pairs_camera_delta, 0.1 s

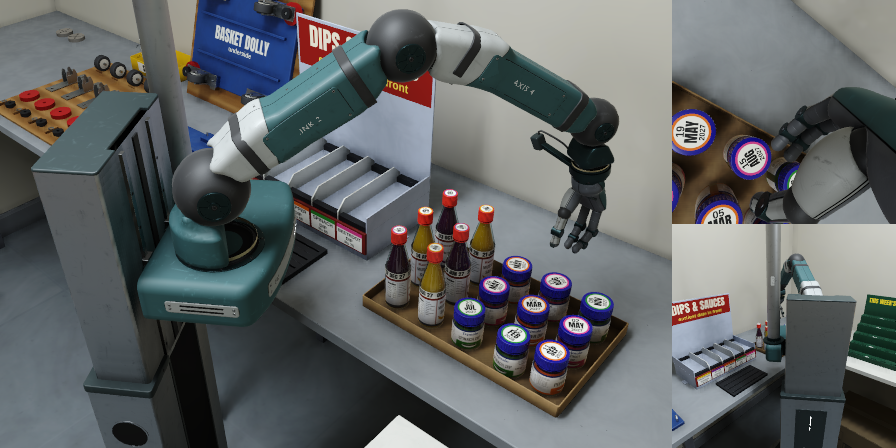R 405 32 1289, -37 90 24, 73 12 67, 43, tips 15 18 124, 24 76 125, 6 76 125. Base. Camera 963, -3 -81 -58

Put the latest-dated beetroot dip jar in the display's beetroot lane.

position x=+0 y=+8 z=+6 grip=+7 thumb thumb_x=+0 thumb_y=-7 thumb_z=+0 index index_x=+0 index_y=+6 index_z=+0 middle middle_x=+0 middle_y=+7 middle_z=+0
